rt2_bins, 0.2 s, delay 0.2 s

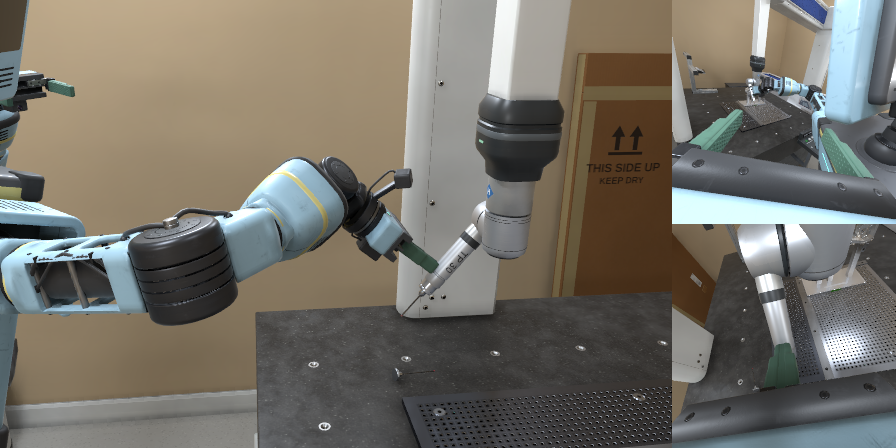R 509 -634 1179, 56 -55 -62, -70 -72 1, 0. L 287 79 1397, 3 -100 -7, -100 -3 -4, 110. Camera -279 -1043 1557, 75 57 -34, 61 -80 2

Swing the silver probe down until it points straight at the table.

0 134 122 124 125 126 128 255 128 128 128 128 128 128 0
